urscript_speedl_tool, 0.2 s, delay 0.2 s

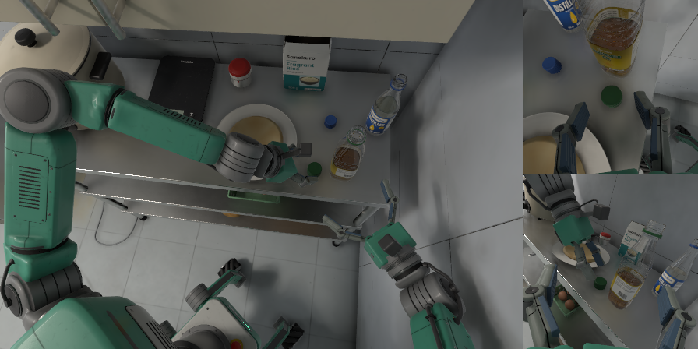R 132 609 167, -48 13 87, 87 -8 49, 116. L 47 685 270, 61 77 20, 31 0 -95, 62. Camera 736, -8 93 35, 100 9 0

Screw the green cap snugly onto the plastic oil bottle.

speedl(in_tool([0.000, 0.000, 0.000, 0.00, 0.00, 0.00]), a=5) # right
rq_move(0) # right
speedl(in_tool([0.000, 0.000, 0.062, 0.02, -0.01, -0.01]), a=5) # left
rq_move(119) # left
